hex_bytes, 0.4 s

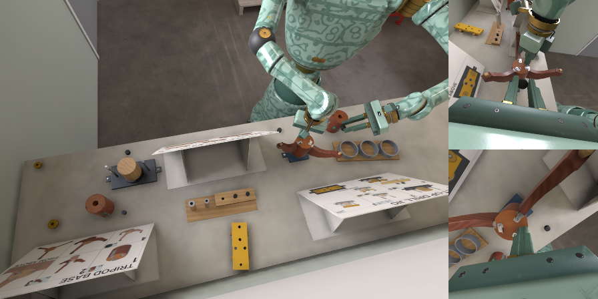R 340 834 459, 0 100 0, -95 0 31, 0. L 477 749 450, -82 57 -4, -5 0 100, 19. Base. Camera 966, 4 91 42, 100 -4 0

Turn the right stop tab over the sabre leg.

7627D37F880B7F8A60FFF800800800800800800FF8800800800
